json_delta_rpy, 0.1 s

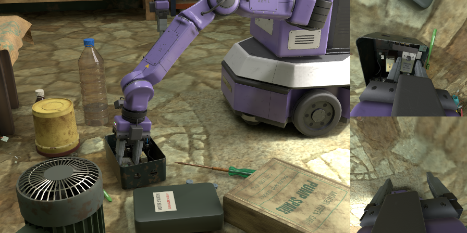R 477 -178 284, 0 0 -100, 0 -100 0, 94. L 636 411 64, 18 6 -98, 95 25 19, 38. Camera 619 1444 661, -11 -90 -42, -99 12 -1

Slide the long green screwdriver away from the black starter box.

{"left": {"position": {"x": -0.9, "y": -0.4, "z": 1.8}}}
